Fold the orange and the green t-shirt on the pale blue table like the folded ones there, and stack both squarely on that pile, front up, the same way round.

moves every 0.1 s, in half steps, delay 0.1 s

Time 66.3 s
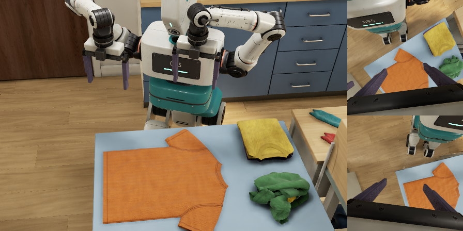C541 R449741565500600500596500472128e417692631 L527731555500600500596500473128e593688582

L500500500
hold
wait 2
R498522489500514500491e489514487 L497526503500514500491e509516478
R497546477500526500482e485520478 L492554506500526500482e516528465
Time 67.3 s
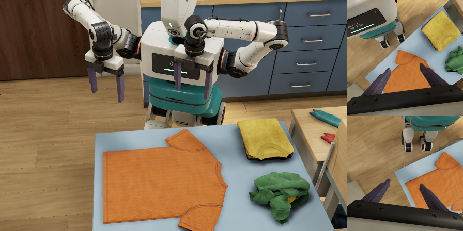C541 R448752559500600500588500452102e415695626 L525744556500600500588500453102e596693575

R496554472500530500500 L492562506502530500500
R498552473498530500491 L492560508500530500491
R498552473498530500500e491522475 L492560508500530500500e502516482
R496554474500530500491e490526473 L492562508500530500491
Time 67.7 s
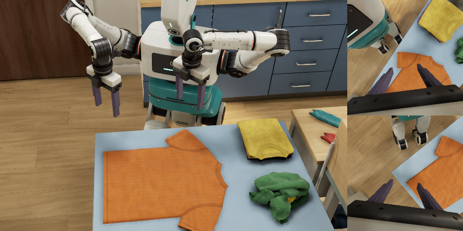C541 R448764553500600500575500433084e414699620 L523758558500600500575500433084e597698569

R496554472500530500500 L492562508500530500500
R498552473500530500491 L492560508500532502491
R498552475498532500500e496524474 L492560508500532502500
R496552472498532500491e492528473 L492562508500530500491
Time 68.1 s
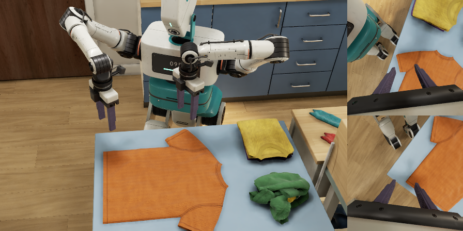C541 R447776547500600501557501418066e413704614 L521772560500600500557500418066e596702565

R496554472500530500500 L492562508500530500500
R498554473500530500492 L492562508500530500492
R498552473498530500500e498530475 L492562508500530500500e486522480
R496552474498530500491e496534474 L492560508500530500491e484520482
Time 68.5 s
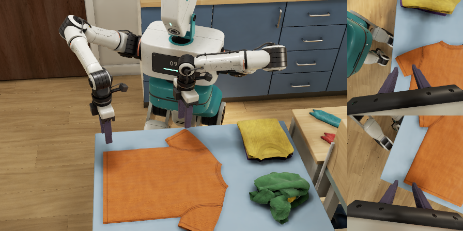C541 R446787541500600501536501407049e413709608 L520785562500600500536500407049e594707559

R496552474500530500500 L492560508500530500500e484522480
R500548475500528500500 L494556509500528500500e484524480
R499530485498516500500 L497534505500516500500e491516488
R499510496 L498512502e499504496
